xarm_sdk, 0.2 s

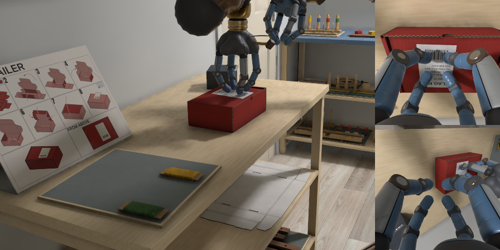R 462 -285 221, 3 57 -82, 73 55 41, 31, tips 0 -25 179, 25 0 179, 0 26 179, -25 0 179. L 519 -46 103, 3 0 -100, -68 73 -2, 37, tips 0 28 179, 28 1 179, -1 -29 179, -28 0 179. Base. Camera -83 1254 485, 49 -81 -33, -86 -51 -5
right.set_servo_cartesian([462.5, -284.6, 220.9, 153.6, -23.8, 138.3])
right.set_gripper_position(134)
right.move_thumb(0.0, -24.9, 178.6)
right.move_index(25.0, 0.0, 178.8)
right.move_middle(0.3, 25.5, 178.5)
right.move_ring(-25.5, 0.0, 178.7)
left.set_servo_cartesian([519.3, -46.0, 103.1, -178.9, 1.3, -137.2])
left.set_gripper_position(163)
left.move_thumb(0.0, 28.2, 179.1)
left.move_index(28.5, 0.6, 179.5)
left.move_middle(-0.5, -28.8, 179.4)
left.move_ring(-28.2, -0.1, 178.8)
base.move(0.0, 0.0, 0.0)

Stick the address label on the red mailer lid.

right.set_servo_cartesian([461.9, -284.6, 221.0, 153.6, -23.8, 138.3])
right.move_thumb(0.0, -25.0, 178.6)
right.move_middle(0.3, 25.4, 178.6)
right.move_ring(-25.3, 0.5, 178.9)
left.set_servo_cartesian([541.5, -46.5, 108.4, -178.8, 1.2, -137.2])
left.set_gripper_position(165)
left.move_thumb(0.0, 28.8, 179.3)
left.move_index(28.2, 0.7, 179.5)
left.move_middle(0.5, -27.9, 179.4)
left.move_ring(-28.4, 0.0, 178.7)
base.move(-0.1, 0.1, 0.0)
